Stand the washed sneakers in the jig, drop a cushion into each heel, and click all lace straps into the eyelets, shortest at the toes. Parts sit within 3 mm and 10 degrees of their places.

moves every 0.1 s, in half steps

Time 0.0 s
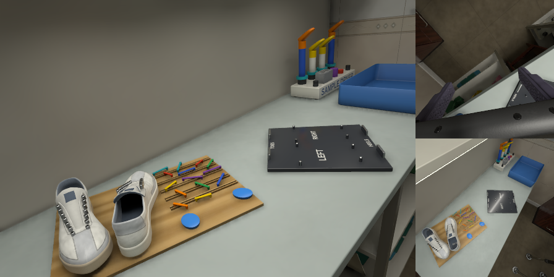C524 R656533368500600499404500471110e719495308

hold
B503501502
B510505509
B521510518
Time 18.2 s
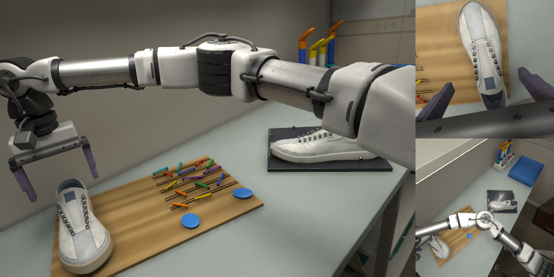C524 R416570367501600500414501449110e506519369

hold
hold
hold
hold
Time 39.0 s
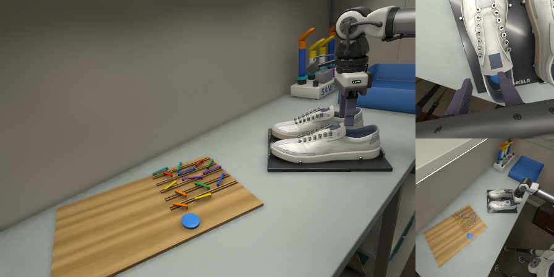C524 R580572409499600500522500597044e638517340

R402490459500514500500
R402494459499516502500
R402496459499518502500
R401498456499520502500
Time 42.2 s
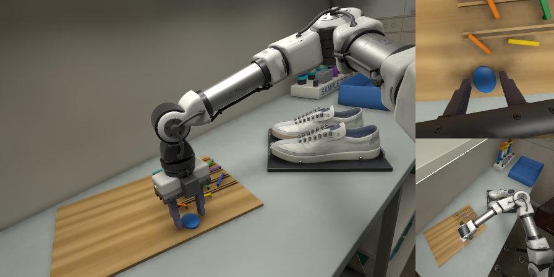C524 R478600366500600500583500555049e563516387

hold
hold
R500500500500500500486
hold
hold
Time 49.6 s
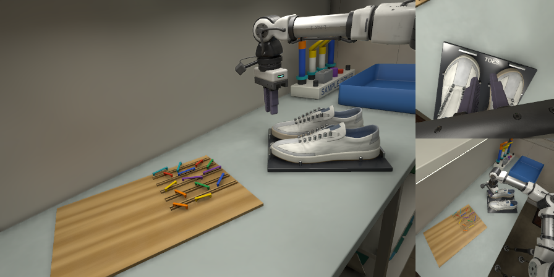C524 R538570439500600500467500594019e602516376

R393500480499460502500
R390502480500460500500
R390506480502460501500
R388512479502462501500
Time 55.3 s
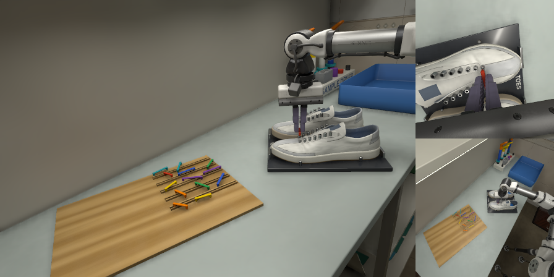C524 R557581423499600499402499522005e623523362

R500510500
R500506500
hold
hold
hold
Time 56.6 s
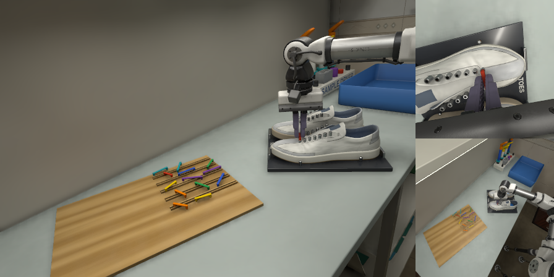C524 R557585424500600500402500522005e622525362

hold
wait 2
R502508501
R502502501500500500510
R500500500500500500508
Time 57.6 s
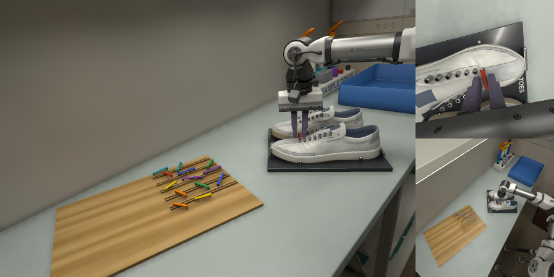C524 R557585424500600499402500522013e623525362

R498472499
R484456491
R465448481500498500506
R433452464500484500500
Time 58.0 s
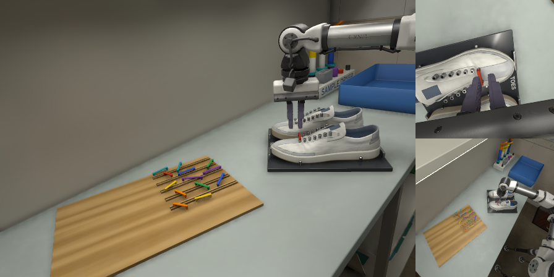C524 R552575421500600500402500520013e621521363

R405460451500468500500
R389472443500456500500
R385482441500446500500
R385490441500438500500
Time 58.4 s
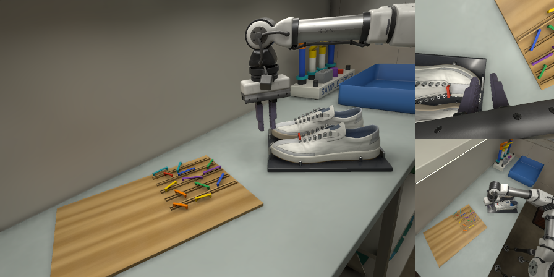C524 R531570410500600500400500491019e612517370

R385494441500434500500
R385498441499432502500
R385502441499430502500
R387510439502430501500
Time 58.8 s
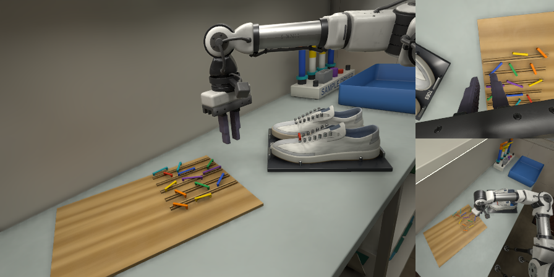C524 R504570396500600500421500439019e595517380

R387516439502432501500
R389526443499438502500
R392538445499444502500
R403562450500452500500
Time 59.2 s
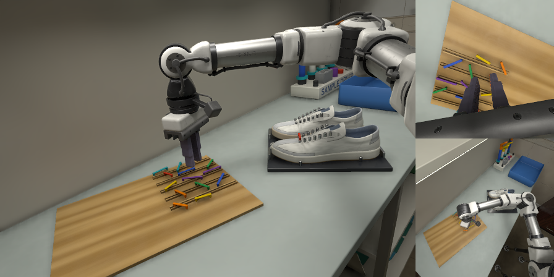C524 R481577384500600500455499411019e574520386

R420580457502464501500
R448580474501480503500
R476568489
R492540497500500500500
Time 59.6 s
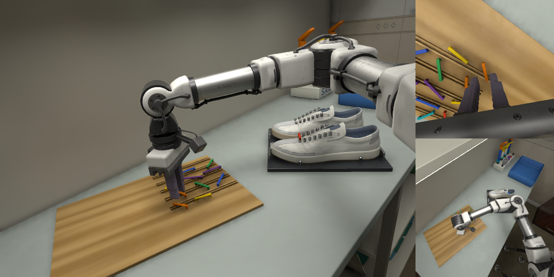C524 R471592379499600500467499406019e562528388

R498514499
hold
R502500501
hold
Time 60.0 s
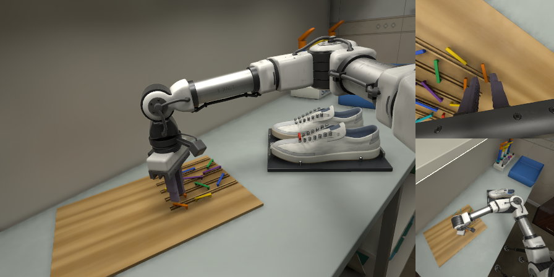C524 R471593379499600500467500406019e561529388

hold
R500508500501500503500
R501516498503500507500
R503524499503502507500
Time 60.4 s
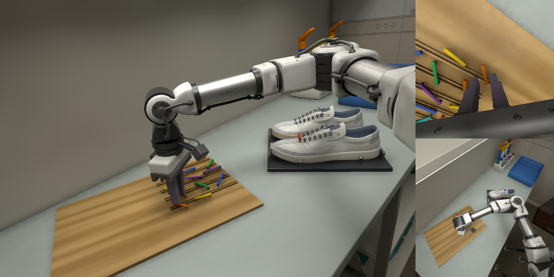C524 R472595379497600501467500406019e563530388

R500524500501502506500
R500520500501500503500
R500514500502500501481
R500508500
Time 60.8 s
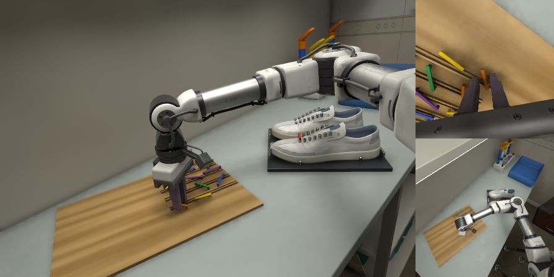C524 R472599379495600502466500406018e564532388

hold
hold
hold
hold
R500498500e503510499
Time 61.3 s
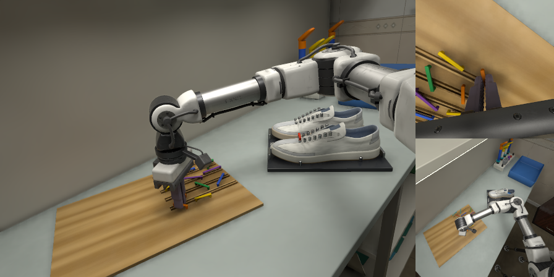C524 R472599379495600502466500406005e564533388

R500486500e500502500
R502468501
R511438505500506500500
R525408513498516499500
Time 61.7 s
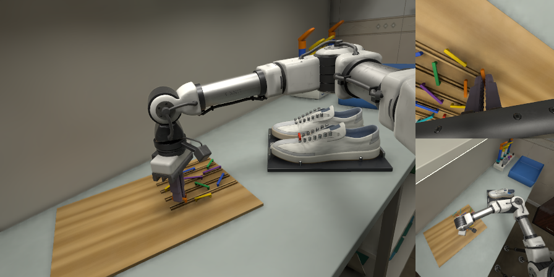C524 R472592380495600502464500407005e565530388

R552404523498528499500
R574416537498538499500
R592436546498546499500
R603454551497552498500
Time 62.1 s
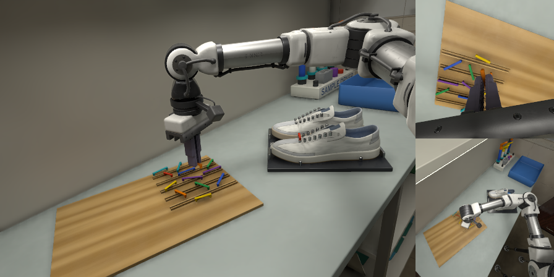C524 R487574387496600502441499419005e579520385

R609472553497558498500
R611482554497560498500
R612490555498562499500
R614496557498562499500
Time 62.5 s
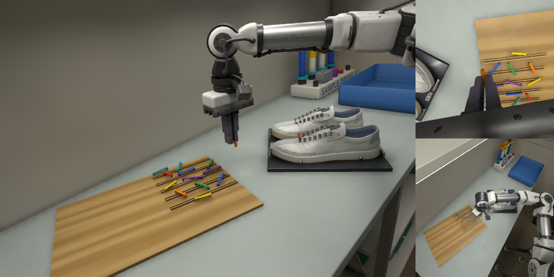C524 R510569398497600502412499452005e599518378

R612502555497560498500
R611504557497560498500
R611506557498556499500
R612508555498552499500
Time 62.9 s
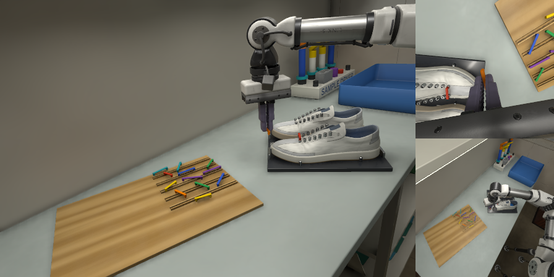C524 R534570410499600500400499494005e615518368

R612514555498544499500
R606520554498536499500
R585528542500524500500
R560534529501512498500
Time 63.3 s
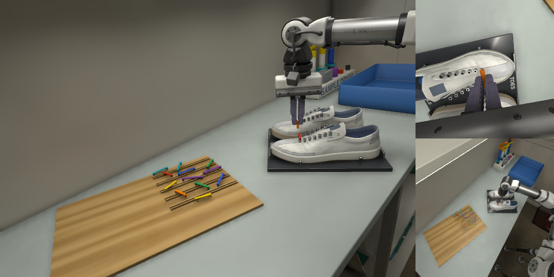C524 R556574421499600499402499521005e623520361

R530534516
R510526507
R500518500500500500500
R498512499
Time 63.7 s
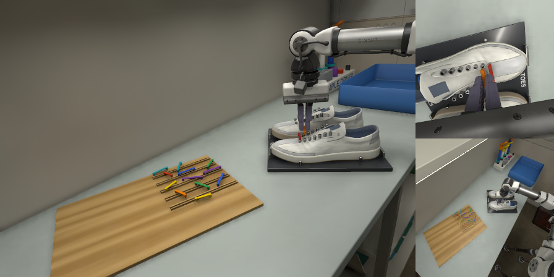C524 R560580423500600500403500522005e625523360

hold
hold
hold
R500506500499500494500
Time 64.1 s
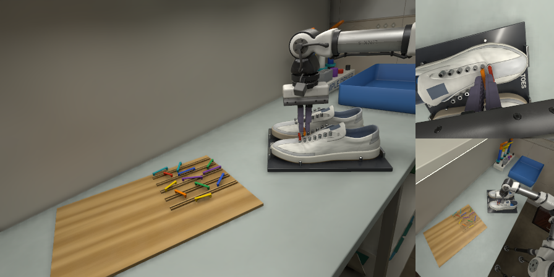C524 R560581423500600500403500522005e625523360

R502510501496500488500
R502512501
R500510500
R502510501
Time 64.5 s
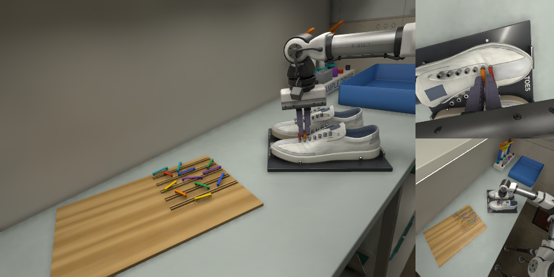C524 R560583423505600498403505522005e623523362

R500512500
R500514500
R500518500
R500518500
hold
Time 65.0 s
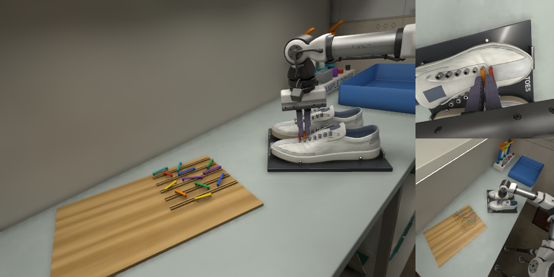C524 R560584423505600499403505522005e623523362

hold
R500510500
R500502500498500499510
R500502500500500500508
hold
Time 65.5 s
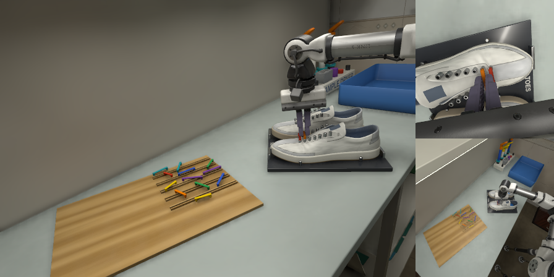C524 R560584423505600499403505522005e623523362

hold
hold
R500500500
R500498500
R500486500
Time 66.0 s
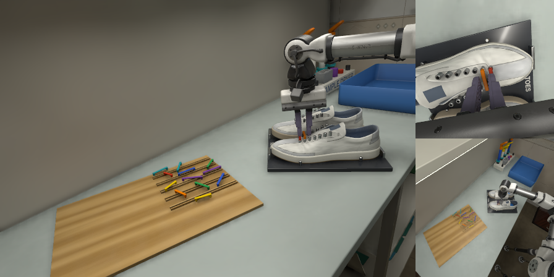C524 R560584423505600498403505522013e623523362

R498472499
R484456491
R462448481500502500506
R427454465499514502500
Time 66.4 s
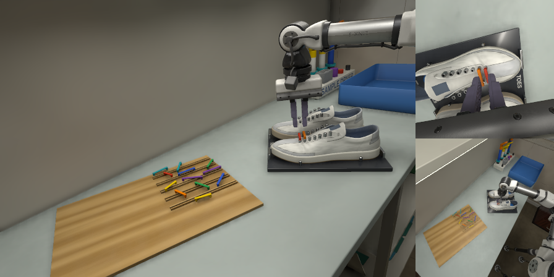C524 R554574420504600498403505524013e621519362

R401466449499528502500
R387478442499542502500
R383486441501550503500
R381492440502554504500
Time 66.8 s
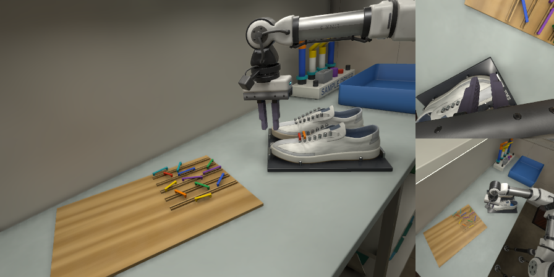C524 R531570408503600498415504553019e612514369

R381498440502558504500
R383504441501560503500
R384512442501560503500
R387526442502556504500
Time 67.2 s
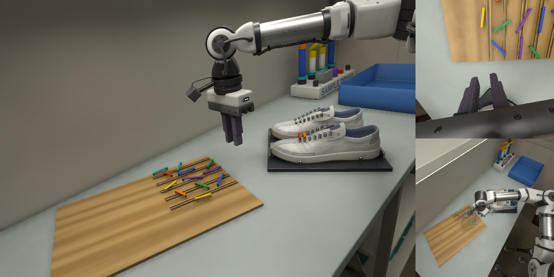C524 R506571396501600498445502583019e596510377

R390540444502552504500
R402562452501546503500
R420582462502536501500
R451584476502522501500
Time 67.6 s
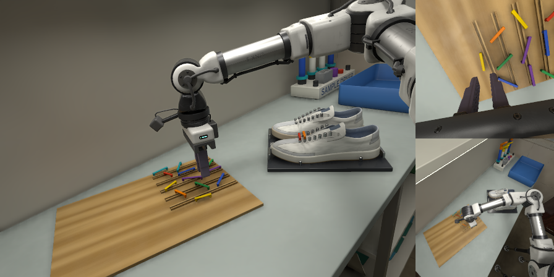C524 R487586386500600500472500596019e577512384

R476572489
R494542498
R498514499
R500500500
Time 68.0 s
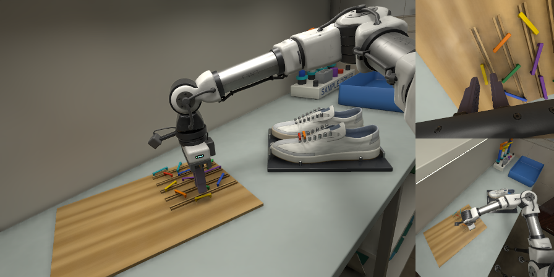C524 R485593385500600500474500596019e574517386

hold
hold
hold
R502516501498500499500
R502530501
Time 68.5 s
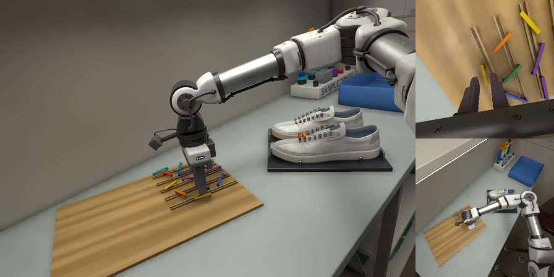C524 R485595385500600499474501596019e574517386

R500532500
R501524498
hold
R502504501
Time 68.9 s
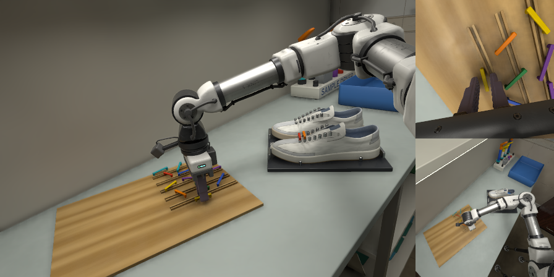C524 R485599385500600499474501596019e573520386

hold
R500500500500500500481
hold
hold
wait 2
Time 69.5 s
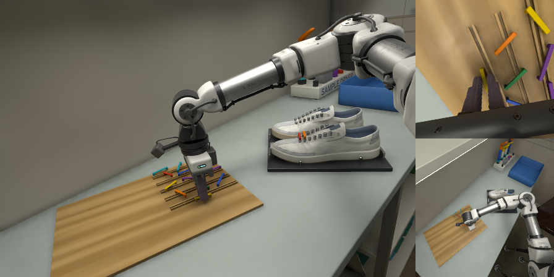C524 R485599385500600499473501596006e573520386

hold
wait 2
R500494500
R500480500
R503456502500496500500
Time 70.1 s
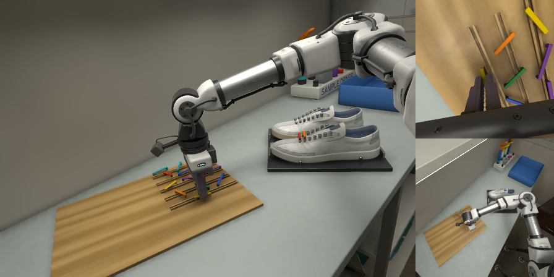C524 R485598385500600499474501596005e573519386

R511428505500492500500
R526414511500486500500
R547414520500476500500
R563426529501470498500
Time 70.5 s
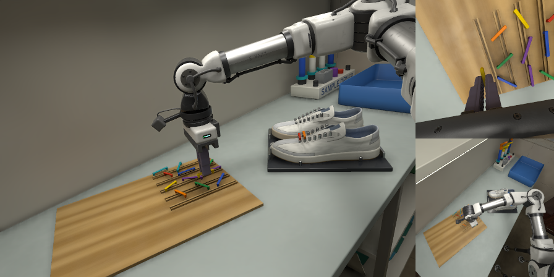C524 R491581388499600500463500593005e581511383

R574442537499466497500
R582458539498464499500
R584472541500464500500
R582484539500464500500e567498473
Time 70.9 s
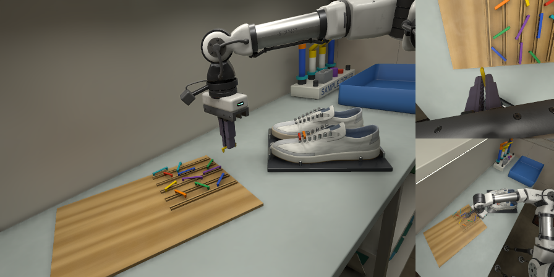C524 R507571396499600500441500581005e596509377

R579490537501462498500e561502474
R580496538501462498500
R580500538500464500500
R582500539500464500500
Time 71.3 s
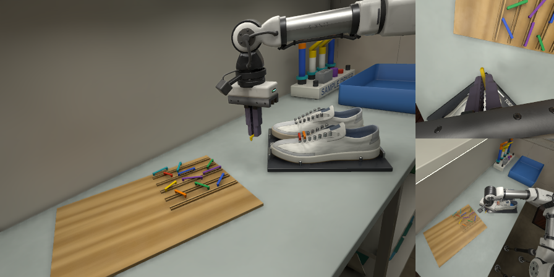C524 R522570403500600500423500564005e609510371

R584500541501464498500
R587502543501464498500
R591506543500464500500
R596510544500466500500
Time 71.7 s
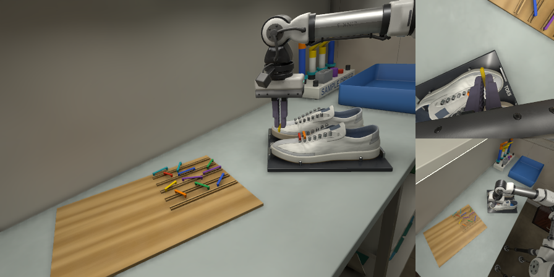C524 R543570413499600500408499539005e619514364

R598512545500470500500
R585520542501478498500
R563528531501488498500
R538530519
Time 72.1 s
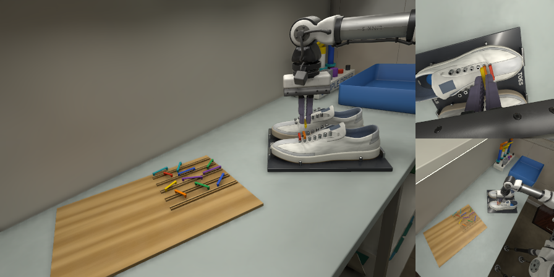C524 R561574421499600500403499523005e626518358

R516528509500498500500
R503520502
R500514500
R500508500
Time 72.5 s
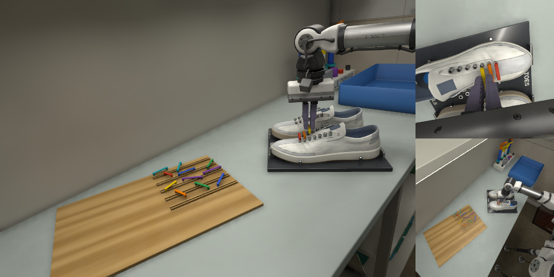C524 R563579422499600500402499522005e626520358

R500504500
hold
hold
R500504500
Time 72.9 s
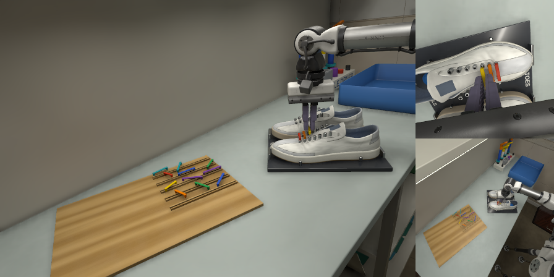C524 R563580422499600500403499522005e627520358

R502510501499500497500
R502512501
R500510500
R498510499
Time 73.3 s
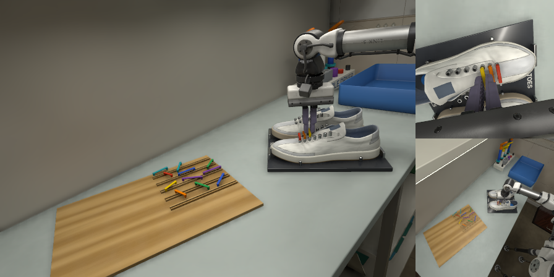C524 R563582422501600499403501522005e626521358

R500512500
R500514500
R500518500
R500518500
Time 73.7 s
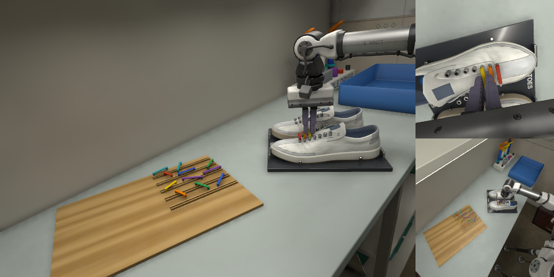C524 R563582422500600500403500522005e626522358

R500518500
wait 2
R500510500
R500504500498500499510
R500502500498500499508
hold
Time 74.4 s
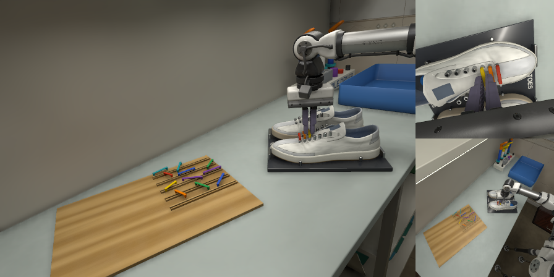C524 R563582422501600499403501522005e626521358

hold
hold
hold
R500496500
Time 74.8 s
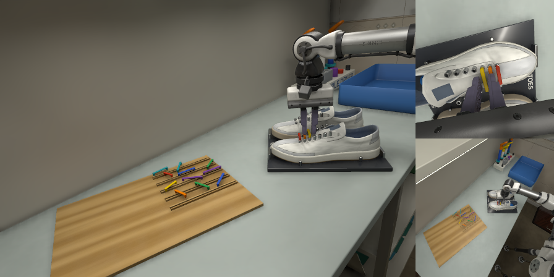C524 R563583422501600499403501522013e626521359

R500486500
R497472501
R480460494
R457454485500498500506
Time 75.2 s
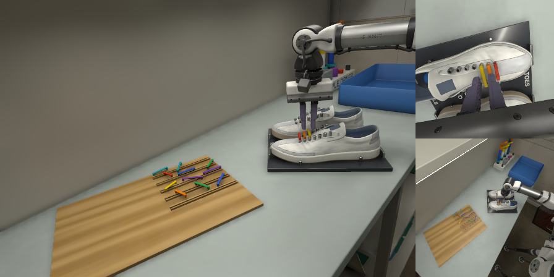C524 R561577422501600499403501522013e625519359

R422458476500484500500
R393468468500468500500
R380480463500454500500
R378490462502448501500
